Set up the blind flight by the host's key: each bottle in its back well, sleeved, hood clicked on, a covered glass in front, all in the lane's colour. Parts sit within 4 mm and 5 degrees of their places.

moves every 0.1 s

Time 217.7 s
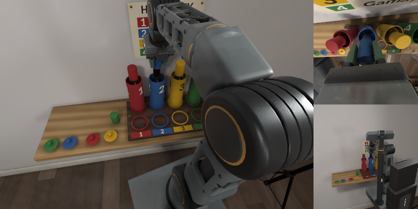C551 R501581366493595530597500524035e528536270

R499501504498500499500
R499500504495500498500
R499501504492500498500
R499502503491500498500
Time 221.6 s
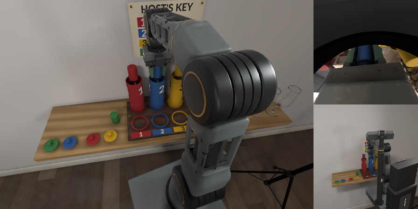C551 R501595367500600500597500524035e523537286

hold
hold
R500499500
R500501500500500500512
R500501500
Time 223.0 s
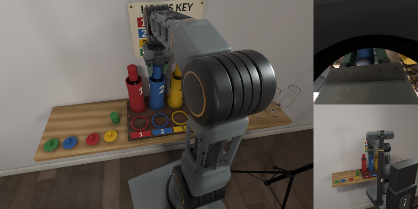C551 R501593367500600500597500524047e523537286

R498468499
R492470496500499500500
R483477492499498500500
R469485486499494500500
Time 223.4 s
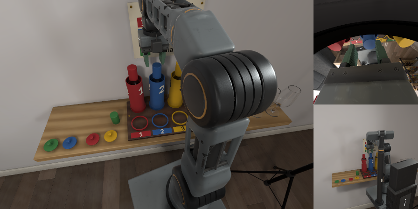C551 R497580365500600500597500525047e522537285

R458491481500490500500
R454494478500488500500
R453495477500487500506
R453497478500486501500
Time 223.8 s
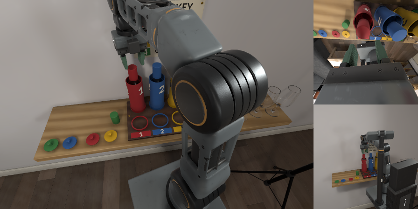C551 R477577356501600500591499542047e519537284

R453501478500486501500
R455510479500487500500
R460522481500488500500
R470535486499492501500
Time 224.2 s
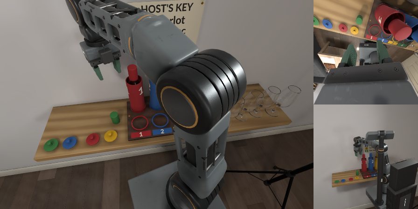C551 R458581347501600501581499559053e514538285

R480545491499495501500
R490550495
R497552498
R500552500
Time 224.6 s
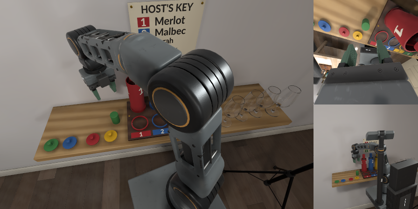C551 R452602345500600500578500563053e511539287

R500552501
R501548500
R501543500
R500531500
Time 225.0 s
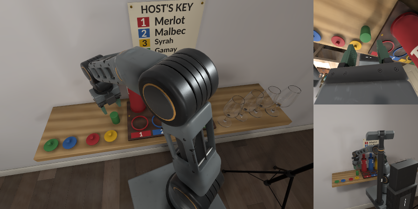C551 R452624345500600500578500563053e507541291

R500519500
hold
R500502500
hold
hold
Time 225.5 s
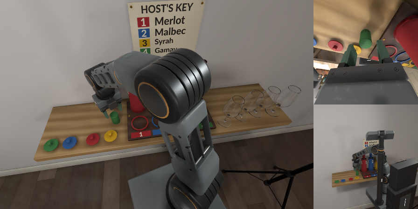C551 R452629345500600500578500563053e506542292

hold
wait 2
R500504499
R500509499
R500517499
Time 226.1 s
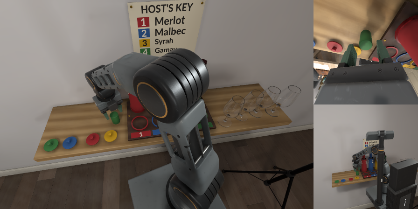C551 R452632345500600500578500563053e505542292

R500523500
R500523500
R501519500
R501514500
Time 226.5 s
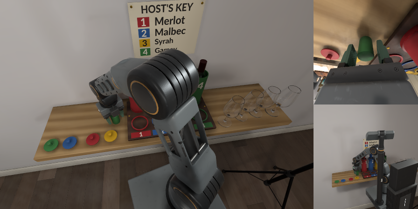C551 R452641345500600500578500563053e502544295

R500510500501500500500
R500506500
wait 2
R500499500500500500460
R500499500500500500460
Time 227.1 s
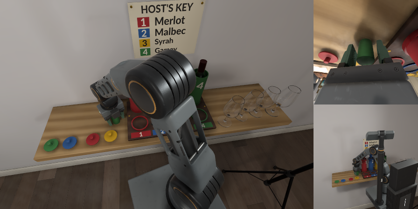C551 R452644345500600500578499563053e501545296

R500500500500500500460
R500500500
R500500500500500500460
R500500500500500500461
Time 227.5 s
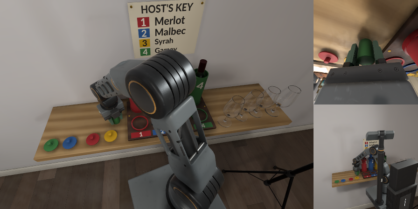C551 R452644345500600500578499563036e501545296

hold
hold
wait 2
R500494500
R502487500
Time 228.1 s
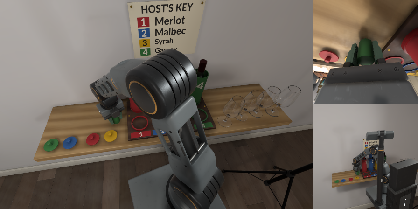C551 R452642345500600500578499563035e501545296

R508481498
R517477495500501500500
R528474491501503501500
R538473488501505501500
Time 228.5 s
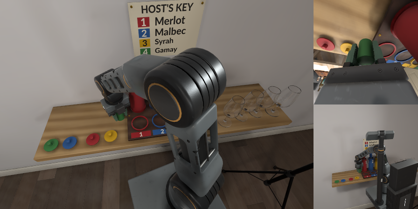C551 R461631342499600502580500560035e510540289

R542473487502507501500
R542474488503508502500
R542474488503509502500
R543474487503510502500
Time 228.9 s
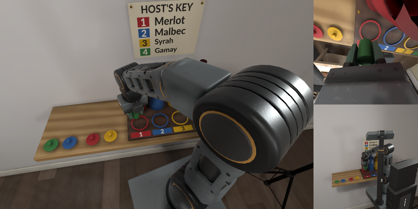C551 R480620336496600506587500550035e526536273

R543473488504510501500
R543473490504510501500
R543473495504510501500
R543472501504510501500
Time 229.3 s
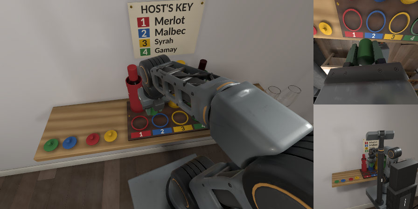C551 R499607332495599514593500536035e537539253

R542472510504510501500
R539472519504510500500
R536473527504510500500
R535475532504510500500
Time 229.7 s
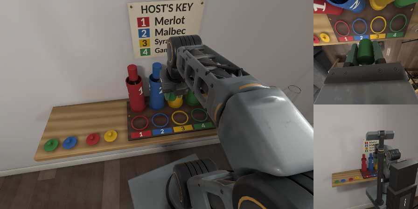C551 R516595341496598520598500521035e532540247

R534475534504510500500
R533475535505510500500
R533475535505510500500
R534476535504510500500
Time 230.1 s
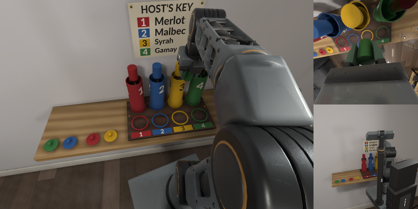C551 R531584355498596527600500506035e527537256

R534476534504508500500
R532477533504506500500
R528481529502504499500
R524487525501503499500
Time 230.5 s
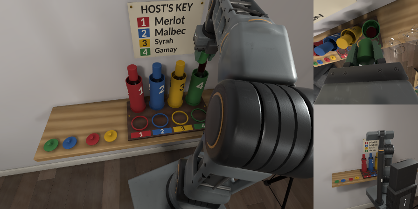C551 R544575368501595530600500498035e527536269

R516496517
R509503509
R503504504501500500500
hold
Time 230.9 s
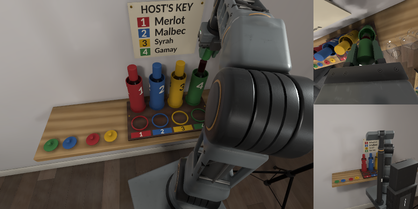C551 R548576372501595531600500498035e528536274

hold
R500500500
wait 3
R500504501
R500509501
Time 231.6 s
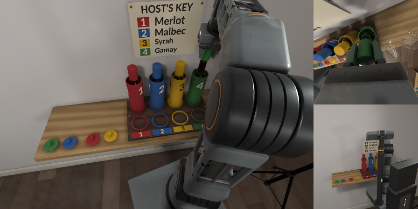C551 R548577372501595531600500498035e528536274

R500511500
R500509500
R500507501
R500505501
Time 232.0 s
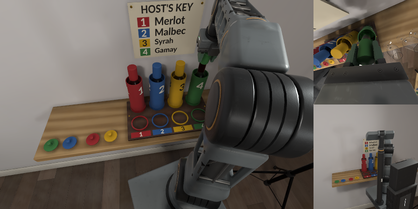C551 R548581372501595531600500498035e528536274

R500502502499500500500
R500500504497500500500
R500501504494500500500
R500501504492500500500
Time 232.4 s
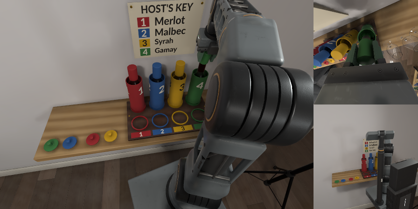C551 R548581373501597524600499498035e529536278

R500502503491500500500
R500503502490500500500
R500504501489500501500
R500505501489500501500
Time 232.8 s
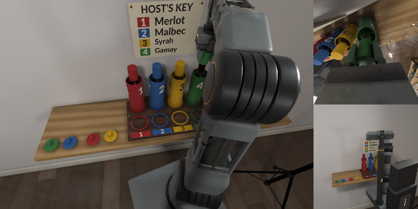C551 R548583374500600508600500498035e530537286

R500505500491500500500
R500504499493500500500
hold
R500501500499500500500
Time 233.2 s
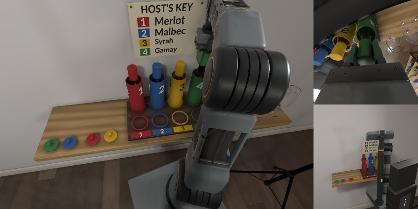C551 R548584374500600500600500498035e531539291

R500500500
hold
hold
R500504500
R500510500
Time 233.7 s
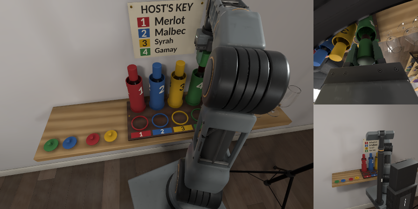C551 R548586374500600500600500498035e531539291

R500514500
R500515500
R500515500
R500514500
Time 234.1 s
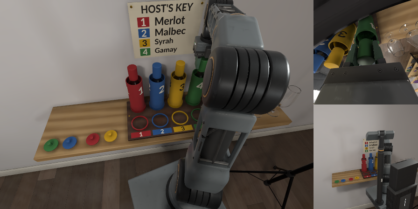C551 R548592374500600500600500498035e531539291

R500511500
R500508500
R500510500
R500513500
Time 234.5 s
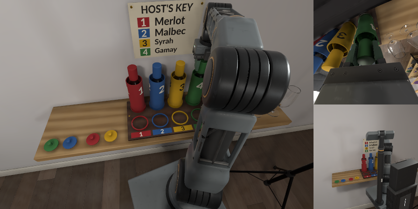C551 R548594374500600501600500498035e531539292

R500515500
R500518501
hold
hold
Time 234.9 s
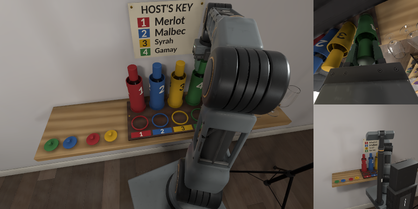C550 R548594374500600501600500498035e531539292

hold
R500518500
hold
hold
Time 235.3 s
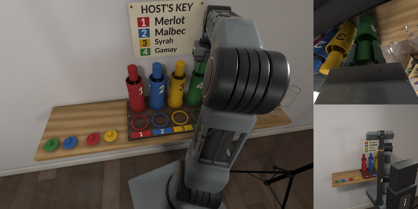C551 R548596374500600501600500498035e531539291

hold
R500507500
R500504500
R500500500
R500497500
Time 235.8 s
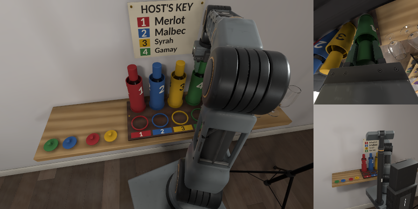C551 R548595374500600501600500498035e531539291

R500496500
hold
hold
hold
hold
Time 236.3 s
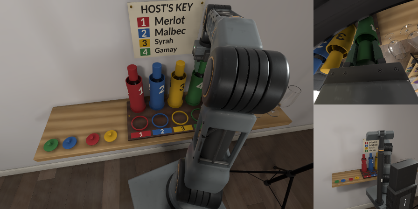C551 R548595374500600500600500498035e531539291

R500500499
R500502499500500500513
hold
hold
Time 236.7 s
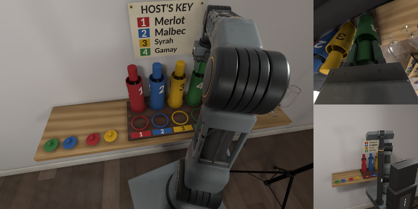C551 R548596374500600500600500498038e531539291

hold
hold
hold
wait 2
R500494501
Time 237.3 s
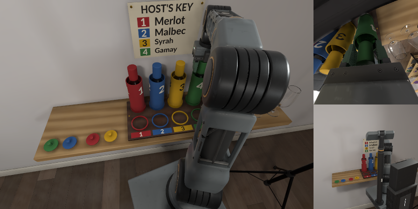C551 R548596374500600500600500498048e531539291

R500486501
R500476500
R501468499
R507467494500501500500
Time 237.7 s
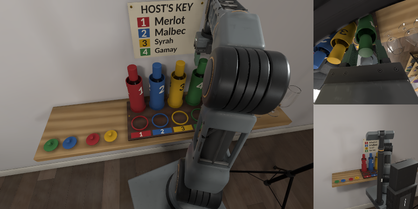C551 R548586374500600500600500498048e531539291

R514472487500503500500
R524482477500507500500
R532492469500511500500
R536499465500512500500
